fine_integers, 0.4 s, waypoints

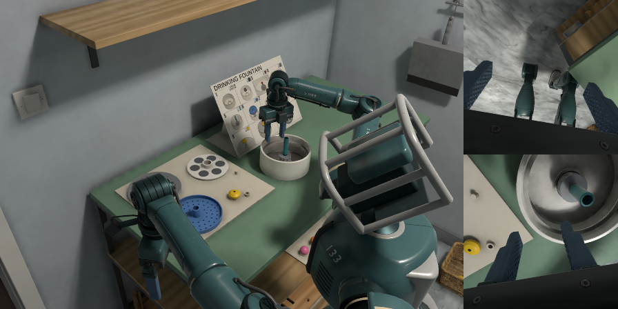R 281 -560 166, 0 0 -100, -83 -56 0, 47. L 471 143 268, 0 0 -100, 0 -100 0, 110. Base. Camera 244 676 964, 12 -80 -58, -99 -15 0
28131,-55959,16613,27730,-14745,25,4700,47124,14260,26817,-31413,-9,-5,11000,0,0,0

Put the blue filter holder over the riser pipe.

38018,-44125,13763,30101,-9281,23,4700,47113,14224,26857,-31417,-4,-6,11000,-24,-9,-1
